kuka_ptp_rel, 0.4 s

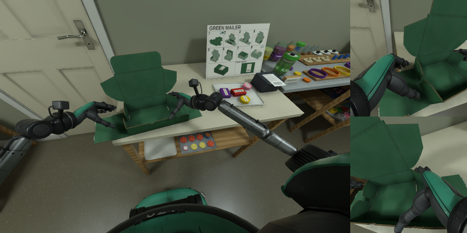R joints 28 45 -36 110 56 -40 65, 513 -62 55, -2 83 -56, 98 -9 -17, 96, tips 16 -37 106, 21 129 108, 4 130 108, -12 131 104, -31 125 83. L joints 5 48 -6 118 63 -47 39, 491 184 68, 7 -68 -73, -100 -7 -3, 87, tips 15 5 125, 21 -96 127, 4 -98 125, -12 -100 122, -28 -98 105. Torso joints 233. Base. Head -11 45. Camera 136 -16 477, 59 -14 -79, -19 -98 3

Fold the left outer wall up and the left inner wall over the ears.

L: PTP_REL {A1 -8.34, A2 7.66, A3 6.55, A4 5.11, A5 0.63, A6 5.20, A7 -12.82}
L: GRIP(74.4)
L: SET_thumb({thumb_x 0.2, thumb_y -5.0, thumb_z -0.4})
L: SET_index({index_x -0.2, index_y 6.4, index_z -0.6})
L: SET_middle({middle_x 0.1, middle_y 7.5, middle_z 0.0})
L: SET_ring({ring_x 0.1, ring_y 6.2, ring_z 0.0})
L: SET_little({little_x 1.0, little_y 7.0, little_z 2.4})
